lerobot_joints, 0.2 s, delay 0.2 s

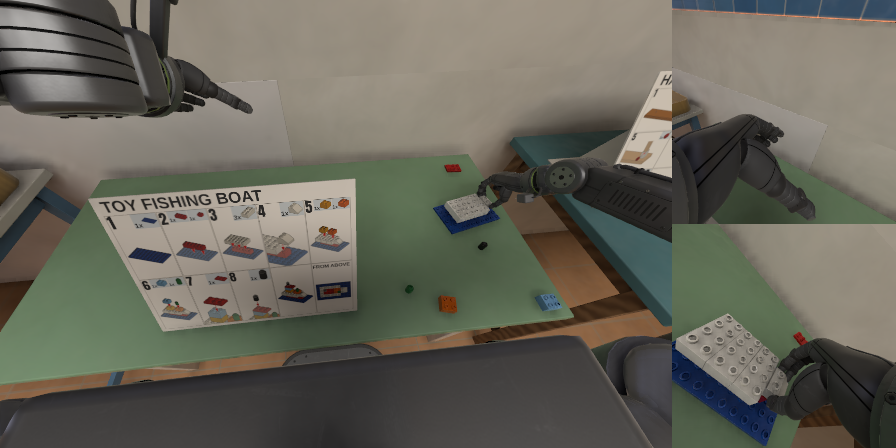R joints 80 85 -100 93 93 -34 -8, 490 -471 45, -1 -1 -100, 97 23 -1, 26, tips 13 20 104, 20 58 105, 5 58 105, -8 35 48, -18 34 43. L joints 145 48 -118 135 68 -73 154, 477 125 364, 53 -51 -67, -69 -73 1, 81, tips 13 10 103, 18 -89 104, 3 -89 105, -11 -90 102, -24 -88 86. Torso joints 615. Base. Camera 122 -7 535, 56 -5 -83, -10 -100 0
{"right_j1.pos": 80.4, "right_j2.pos": 84.9, "right_j3.pos": -100.4, "right_j4.pos": 92.6, "right_j5.pos": 93.1, "right_j6.pos": -33.7, "right_j7.pos": -8.4, "right_grip.pos": 32, "right_thumb_x.pos": 12.7, "right_thumb_y.pos": 19.8, "right_thumb_z.pos": 104.2, "right_index_x.pos": 19.8, "right_index_y.pos": 58.3, "right_index_z.pos": 105.0, "right_middle_x.pos": 5.4, "right_middle_y.pos": 58.4, "right_middle_z.pos": 104.9, "right_ring_x.pos": -8.1, "right_ring_y.pos": 34.6, "right_ring_z.pos": 47.6, "right_little_x.pos": -18.2, "right_little_y.pos": 34.2, "right_little_z.pos": 43.4, "left_j1.pos": 145.4, "left_j2.pos": 48.4, "left_j3.pos": -117.7, "left_j4.pos": 135.1, "left_j5.pos": 67.7, "left_j6.pos": -72.5, "left_j7.pos": 153.7, "left_grip.pos": 100, "left_thumb_x.pos": 12.6, "left_thumb_y.pos": 10.3, "left_thumb_z.pos": 103.3, "left_index_x.pos": 17.7, "left_index_y.pos": -89.0, "left_index_z.pos": 104.3, "left_middle_x.pos": 3.3, "left_middle_y.pos": -89.5, "left_middle_z.pos": 105.3, "left_ring_x.pos": -10.5, "left_ring_y.pos": -90.1, "left_ring_z.pos": 102.1, "left_little_x.pos": -23.7, "left_little_y.pos": -87.9, "left_little_z.pos": 85.7, "t1.pos": 614.9, "forward.pos": 0.0, "left.pos": 0.0, "turn_left.pos": 0.0}

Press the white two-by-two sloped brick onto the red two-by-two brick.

{"right_j1.pos": 79.6, "right_j2.pos": 84.9, "right_j3.pos": -101.4, "right_j4.pos": 96.5, "right_j5.pos": 77.2, "right_j6.pos": -31.8, "right_j7.pos": 3.4, "right_grip.pos": 14, "right_thumb_x.pos": 16.5, "right_thumb_y.pos": 45.8, "right_thumb_z.pos": 95.2, "right_index_x.pos": 18.8, "right_index_y.pos": 45.2, "right_index_z.pos": 102.0, "right_middle_x.pos": 5.1, "right_middle_y.pos": 44.7, "right_middle_z.pos": 100.0, "right_ring_x.pos": -8.2, "right_ring_y.pos": 34.7, "right_ring_z.pos": 47.4, "right_little_x.pos": -18.2, "right_little_y.pos": 35.2, "right_little_z.pos": 42.4, "left_j1.pos": 145.3, "left_j2.pos": 48.2, "left_j3.pos": -117.7, "left_j4.pos": 134.9, "left_j5.pos": 67.7, "left_j6.pos": -72.5, "left_j7.pos": 153.7, "left_grip.pos": 100, "left_thumb_x.pos": 12.6, "left_thumb_y.pos": 10.3, "left_thumb_z.pos": 103.3, "left_index_x.pos": 17.7, "left_index_y.pos": -89.0, "left_index_z.pos": 104.3, "left_middle_x.pos": 3.3, "left_middle_y.pos": -89.5, "left_middle_z.pos": 105.3, "left_ring_x.pos": -10.5, "left_ring_y.pos": -90.1, "left_ring_z.pos": 102.1, "left_little_x.pos": -23.7, "left_little_y.pos": -87.9, "left_little_z.pos": 85.7, "t1.pos": 614.8, "forward.pos": 0.0, "left.pos": -0.1, "turn_left.pos": 0.0}
